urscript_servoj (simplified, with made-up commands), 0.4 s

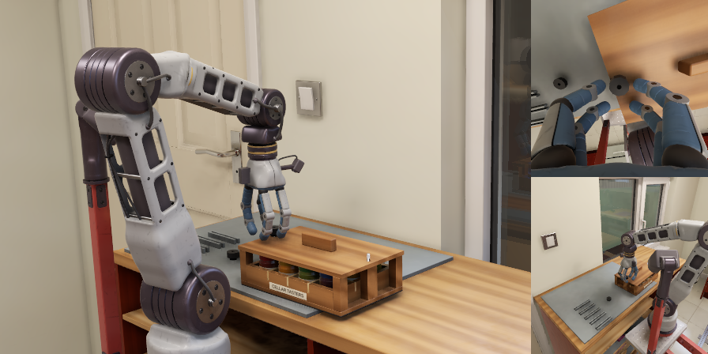R joints -16 -22 132 0 69 113, 555 69 109, 0 0 -100, -13 -99 0, 38, tips 18 -27 147, 18 27 147, -18 22 146, -18 -23 146. Torso joints 246. Base. Camera -418 -1314 601, 56 80 -22, 81 -58 -5
servoj([-0.2819, -0.3814, 2.3113, 0.0044, 1.2091, 1.9787])
rq_move(178)
set_thumb([0.018, -0.027, 0.147])
set_index([0.018, 0.027, 0.147])
set_middle([-0.018, 0.022, 0.146])
set_ring([-0.018, -0.023, 0.146])
set_torso([0.246])
set_base([0.000, 0.000, 0.0000])

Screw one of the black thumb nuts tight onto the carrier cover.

servoj([-0.2212, -0.3786, 2.3078, 0.0000, 1.2089, 1.0107])
rq_move(179)
set_middle([-0.018, 0.026, 0.147])
set_ring([-0.018, -0.025, 0.147])
set_base([0.000, 0.000, 0.0002])
